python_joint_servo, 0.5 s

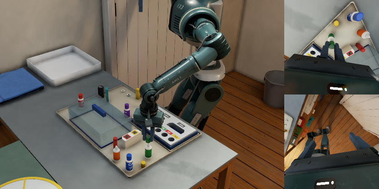R joints -7 118 27 128 123 -87 46, 306 -294 350, 0 0 -100, 0 -100 0, 110. L joints 20 101 -51 86 105 -60 60, 296 622 108, 0 0 -100, 96 -27 0, 19. Torso joints 438. Base. Camera 353 1710 985, -2 -85 -53, -100 3 0
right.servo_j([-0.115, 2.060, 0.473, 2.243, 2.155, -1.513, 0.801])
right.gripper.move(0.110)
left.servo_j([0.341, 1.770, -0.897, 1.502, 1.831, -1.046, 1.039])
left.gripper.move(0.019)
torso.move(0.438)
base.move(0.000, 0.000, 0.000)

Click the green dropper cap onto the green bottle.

right.servo_j([-0.115, 2.061, 0.473, 2.242, 2.155, -1.512, 0.801])
left.servo_j([0.335, 1.756, -0.903, 1.496, 1.822, -1.033, 1.043])
left.gripper.move(0.000)
